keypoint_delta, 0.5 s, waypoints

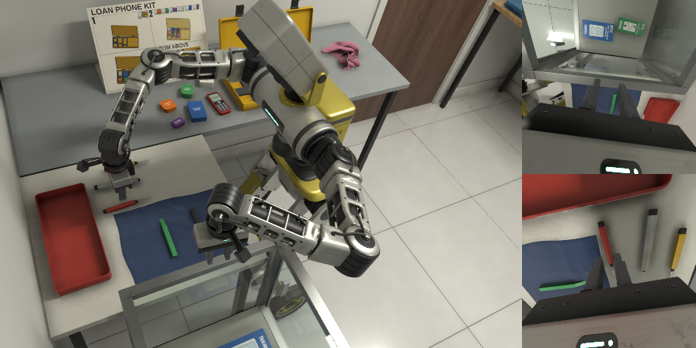R -269 1082 809, 0 100 0, -48 0 88, 20. L 23 919 527, 0 100 0, -94 0 -34, 32. Base. Camera 1152, 10 76 65, 99 -13 0

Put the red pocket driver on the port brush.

R500554499509501485490501515 B500500500
